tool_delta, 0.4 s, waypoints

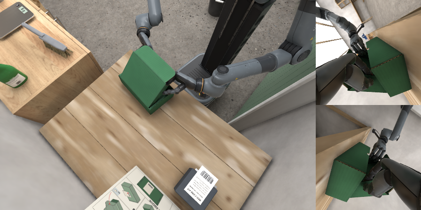R -109 650 448, -57 14 -81, 80 -13 -59, 0, tips 16 33 123, 23 47 124, 6 49 124, -13 51 121. L 13 649 305, -87 14 -46, 48 12 -87, 0, tips 16 -35 123, 24 -49 124, 6 -50 124, -14 -60 120. Base. Camera 754, -2 94 34, 100 2 0

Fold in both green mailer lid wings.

R502500500500499499500t503513496i499488494m500497498r500500500 L504499501501499500500t502486496i499513493m500499500r500500500
